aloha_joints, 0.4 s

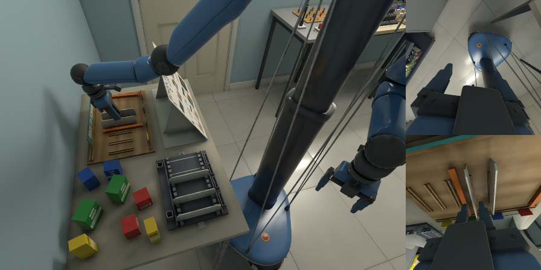R joints 55 35 47 -6 -97 -21, 342 -629 77, -23 16 -96, -56 -83 0, 26. L joints 6 -49 144 0 -96 -6, 150 223 153, 0 0 -100, 0 -100 0, 94. Torso joints 845. Base. Camera 645 98 762, -51 -41 -76, -65 76 3
[0.103, -0.854, 2.521, -0.001, -1.667, -0.106, 1.00, 0.959, 0.609, 0.823, -0.102, -1.697, -0.366, 0.28, 0.845, 0.000, 0.000, 0.000]

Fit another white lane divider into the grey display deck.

[0.105, -0.854, 2.521, -0.001, -1.667, -0.107, 1.00, 0.961, 0.647, 0.660, -0.099, -1.566, -0.354, 0.28, 0.845, 0.000, 0.000, 0.000]
